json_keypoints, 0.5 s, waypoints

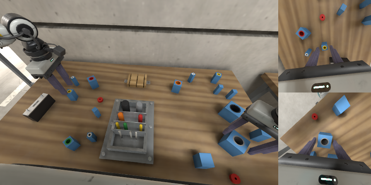R 295 -336 62, 0 0 -100, 71 70 0, 76. L 455 373 89, 0 0 -100, -100 -6 0, 46. Base. Head 5 52. Camera 145 7 483, 62 6 -78, 10 -100 0
{"right": {"points": [295.3, -335.8, 182.2, 260.6, -369.4, 62.3, 329.0, -301.7, 62.2]}, "left": {"points": [454.8, 373.5, 209.0, 421.9, 371.3, 88.9, 487.9, 375.3, 89.0]}, "base": [0.0, 0.0, 0.000], "head": [0.095, 0.899]}

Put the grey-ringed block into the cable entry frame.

{"right": {"points": [294.4, -335.6, 182.1, 268.4, -361.5, 62.1, 320.7, -309.6, 62.2]}, "left": {"points": [454.8, 373.4, 209.0, 421.9, 371.3, 89.0, 487.9, 375.1, 89.0]}, "base": [0.1, 0.1, 0.001], "head": [0.087, 0.898]}
